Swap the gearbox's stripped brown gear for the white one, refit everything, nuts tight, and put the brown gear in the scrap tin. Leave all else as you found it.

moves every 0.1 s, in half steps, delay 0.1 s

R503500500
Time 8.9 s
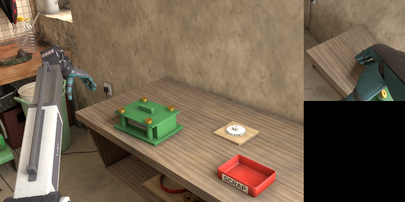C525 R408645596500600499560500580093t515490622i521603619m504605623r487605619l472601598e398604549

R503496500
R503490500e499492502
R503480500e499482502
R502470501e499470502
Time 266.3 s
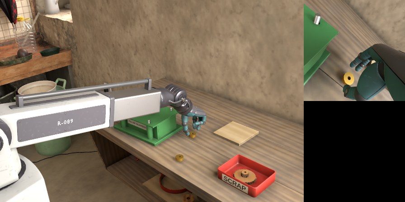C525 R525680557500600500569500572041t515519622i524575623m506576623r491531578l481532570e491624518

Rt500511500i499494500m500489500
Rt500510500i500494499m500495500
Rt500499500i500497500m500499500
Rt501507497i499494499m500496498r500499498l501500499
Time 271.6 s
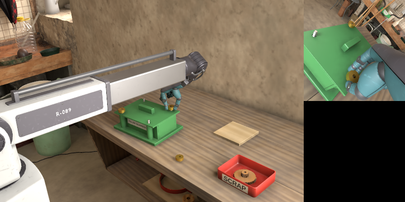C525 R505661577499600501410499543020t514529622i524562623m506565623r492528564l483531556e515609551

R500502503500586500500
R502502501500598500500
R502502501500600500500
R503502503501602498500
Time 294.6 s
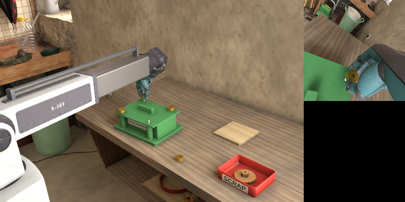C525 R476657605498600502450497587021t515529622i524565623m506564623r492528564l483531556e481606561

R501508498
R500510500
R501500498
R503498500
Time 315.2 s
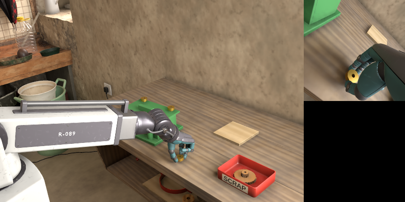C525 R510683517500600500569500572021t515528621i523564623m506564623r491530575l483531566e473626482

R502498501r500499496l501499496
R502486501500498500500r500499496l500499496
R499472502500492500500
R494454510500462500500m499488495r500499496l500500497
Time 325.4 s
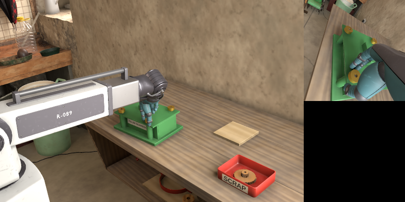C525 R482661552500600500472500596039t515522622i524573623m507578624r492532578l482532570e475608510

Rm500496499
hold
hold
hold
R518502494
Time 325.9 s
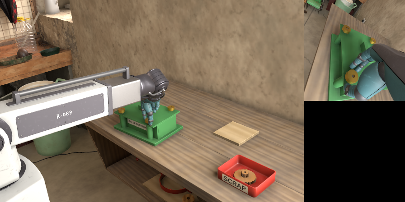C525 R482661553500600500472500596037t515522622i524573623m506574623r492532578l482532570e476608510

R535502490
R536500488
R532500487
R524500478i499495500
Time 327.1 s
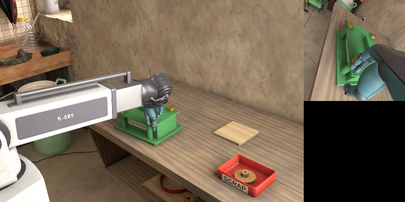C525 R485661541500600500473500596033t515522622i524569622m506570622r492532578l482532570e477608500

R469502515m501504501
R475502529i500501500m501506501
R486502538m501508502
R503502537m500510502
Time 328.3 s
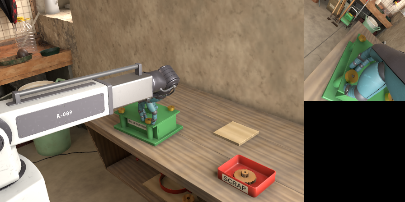C525 R483661553501600500427500568037t515522622i524573623m506574623r492532578l482532570e487609520

R502500501499398502500
R502498501499438502500
R500498500499478502500
hold
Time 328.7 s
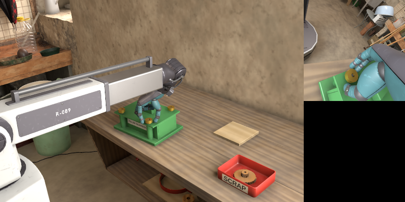C525 R483661553500600501400500507036t515522622i524573623m507573623r492532578l482532570e494609537

hold
R502500501
hold
Rt500504500i500494500m500497500
R500502500t500506500i500493500m500495500
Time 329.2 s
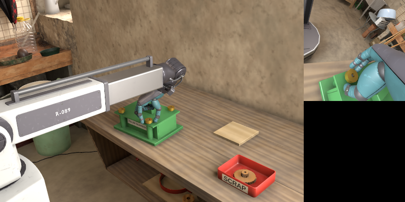C525 R483661553500600500400500505036t515522622i524573623m507573623r492532578l482532570e494609537

R501502498500502500500i500492500m500495500
R501502498500504500500t500505500i500492499m500495500
R500504500500504500500t500505500i500493499m500495500
R502504501500506500500t500501500i499498500m500495500
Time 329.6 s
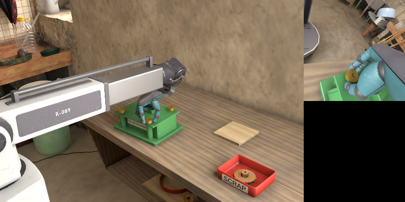C525 R483661553500600500400500507026t515526622i524566623m507568623r492532578l482532570e494609537

R502504501500514500500i499499500m500497500
R503504500500528500500t502515495i498492498m499494497r500499498l501500499
R503504500500550500500t504529488i498484496m499487494r500499496l501499496
R503502500500578500500t506538481i497479493m499481491
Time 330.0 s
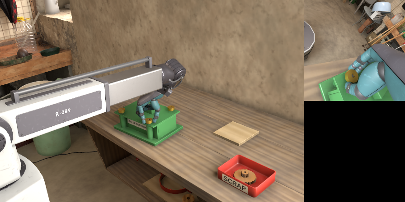C525 R482661553500600500401500515024t514526623i524565623m507566623r492532578l482532570e493609534

R501502498502596501500t506535483r500499496l502499496
R501502498502600501500t506535483i496480493r500499496l502500496
R501502498500600500500m498481491r500499496l501500496
R501502498500600500500t508535483i496481494r500499496l501499496
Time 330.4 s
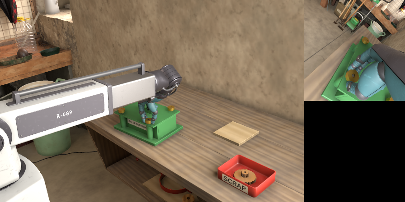C525 R482662553500600500427500568020t513529622i525563623m507566623r492530574l483531566e486609518

R501502498501602498500r500499496l500499496
R501502498501600498500r500499496l500499496
R500502500501600498500i495480494r500499496
R500502500501602498500t510534483r500499496l500500498
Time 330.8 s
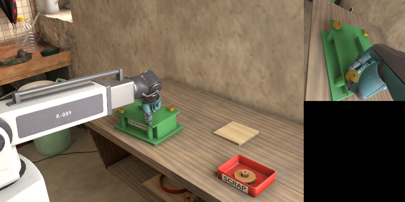C525 R482662553500600499503501600019t511530621i526563623m506565622r492529569l483530560e468609508

R500500500501590498500t511534483r500500496
R501500498501570498500
R503500497500558500500t516534483m499480491r500500497l501501499
R503500497497554500500t518534483r500500497
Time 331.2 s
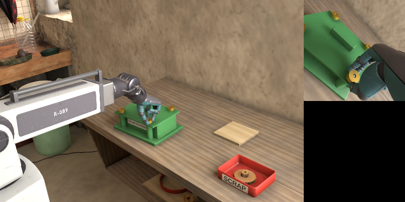C525 R482662553500600501563500577017t506531621i525560622m506566623r492528566l483530557e452609510

R504500495498546499500t520534483m499479490
R504500495498532499500
R505500494499524502500t522535482i495483494l500500501
R501500498500494500500
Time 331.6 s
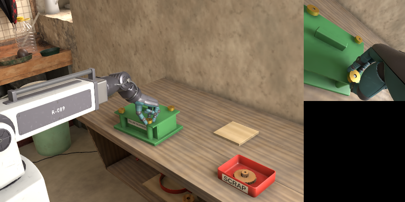C525 R482662554500600501584499554016t505531620i525559622m504566622r492528564l484531556e447609514

hold
hold
R504500498500502500500t522535481i496481493
hold
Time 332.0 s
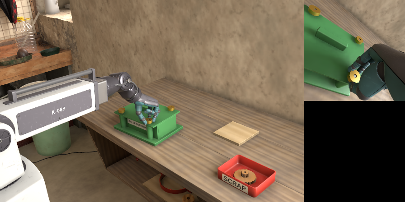C525 R482662554500600501582499557017t507531621i524561623m503566622r492528564l483531556e447609514

R504500498500494500500t515523491i497488496m502487495
R505500497497474500500t501504499i499498500m500498499r500500499
R507500495497460500500t498500500i499500500m500501500r500500501l500500499
R505500497500460500500t497500499i499500500m499501500r499500500l500500499
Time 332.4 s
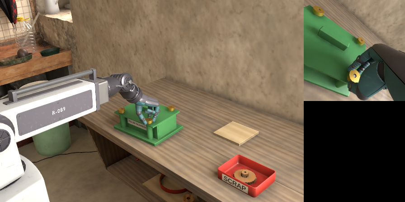C525 R482662553500600501579499562018t510530621i525561623m503566623r492528564l483531556e449609512

R505500497500470500500t497500499i499500500m500501500r500500499l500500501
Rt499500499i499500500m500502500r500500499l500500501
R503500497500496500500t499497499i499503500m499504500
Rt503493500i499510500m501508500r500501505l500499505
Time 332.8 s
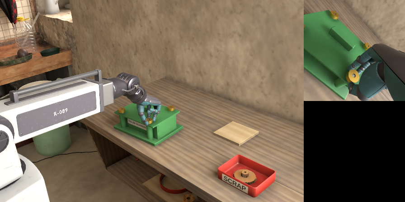C525 R482662553500600500560500580023t508528621i525564623m503568623r492528564l483531556e453609509

R503500500500498500500t505492501i499513499m502508500r500501506l500500509
R503498500500492500500t506495501i498511498m503505500l500499508
R502498501500490500500t504499501i499502499r499502508l500501508
Rt503501500i500497500m502499500
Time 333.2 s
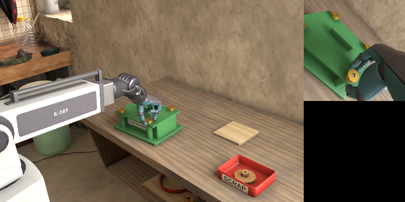C525 R482661553500600501558499582040t512521621i524576623m504576623r492529570l482530563e454608509

Rm501498500r499502506l500502505
Rm501497500l500502504
Rl500501502
Rt500501500i500498500l500501502
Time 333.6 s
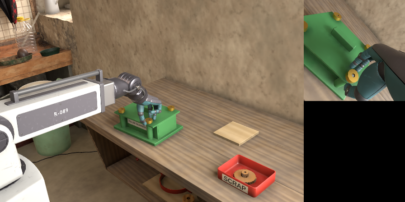C525 R482661553500600500556499583037t514522621i524573623m506575623r491531577l482532568e454608508

Rt500503500i500495500m500496500
R503502500499502502500m500495500
Rt500504500i500495500
R502502501500504500500i500495500m500495500
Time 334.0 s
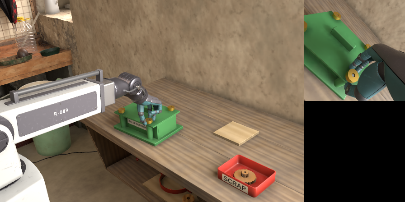C525 R482662553500600500556500583030t515524621i524569623m506569623r491532578l482533570e454608509

R502502501500506500500t500503500i500495500m500495500
R500502500500512500500t500503500i499500500m500501500
R501502498500524500500t500503501i500501500m500501500
R501502498500538500500t500499501i500500499m500499500
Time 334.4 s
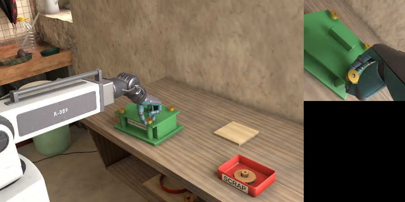C525 R482662553500600500561500580025t515527622i524566623m506567623r491532578l482533570e453609509

R500500500500548500500t501510497i499490498m500491498r500499498l501500499
R502502501500552500500t503524490i498483496m499485495r500499496l501499496
R502502501500552500500t505535483i497477494m499480491l502499496
R500502500499552502500i497480494r500499496l502499496
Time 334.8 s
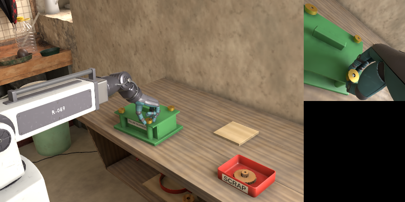C525 R482662553500600501586500551021t513529621i524564623m507566623r491531576l482532568e447609514

R501502498499554502500t508534483i496480494m499480491r500499496l502500496
R501502498499554502500m498479491r500499496l501499496
R503502497499554502500m497478490r500499496l501499496
R502502494499554502500t512533484i496483495r500499496l500499496
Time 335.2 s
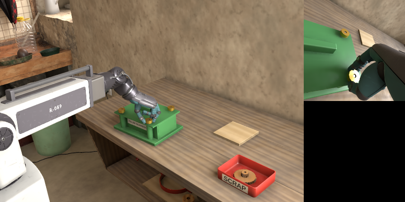C525 R482662554500600501598499519019t509531621i525561623m509567623r492530573l484531563e443609523

R501502493499554502500
R501502490497548503500t517533483r500499496l500500497
R501498496500484500500t519533483i497487495r500499496
Rt514532485i497486495m497478491r500500496
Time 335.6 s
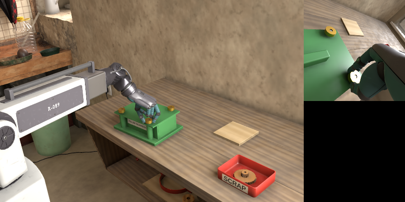C525 R483662555501600501599499484017t504531620i524557622m508568623r492529568l483530559e443609533

Rr500500496l500501499
hold
hold
R502500494497496503500t506521492i497490497m497487495
R503500490497490503500t501504499i499498499m499498499r500500501
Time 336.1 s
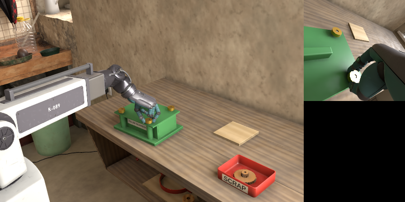C525 R482662554502600501600498497017t507531621i525559622m509568623r492529565l483531557e442609529

R502498488499490502500t500499500i500501500m500501500l500499501
R502500491499492502500
Rt499499500i499499500m501500500
Ri499499500m500501500
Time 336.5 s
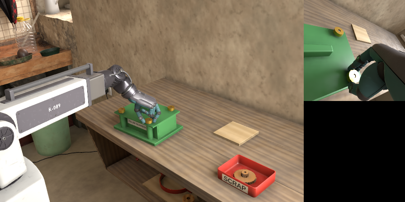C525 R482661554501600500600499504022t508529621i525562623m509570624r492529566l483530557e443609527

R501500496t499497499i499502500m500504499
R501500496499494502500t503494500i499508500m499507499r500500503l501500504
R501500496500470500500t506493501i499513500m498507500r500501506l500501508
R501500498500450500500t506495501i498511499m498504500l500501507
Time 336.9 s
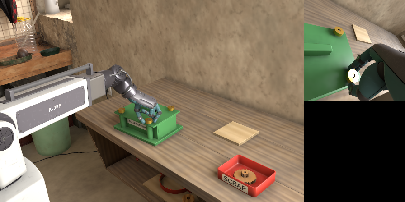C525 R482661553500600500600500505029t507526621i525566623m509573623r492528567l483530558e443608526

R501500498500462500500t504498501i499505500m498500500
Rt502500500i499499500m499498500r500501503l500500505
Rt502501500m499497500r499501503
Ri500498500m500497500r499501503l500500504
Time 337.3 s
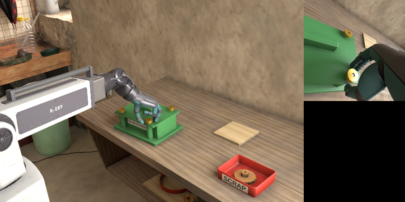C525 R482661553501600500595499530040t514521622i524575623m507576623r492530573l482531565e444608520

Rt501502500i500499500r499501503l500502504
Rt500504500i500496500m500496500r500501502
R502502501i500495500m500495500
R503502503502502501500t500504500i500495500m500495500
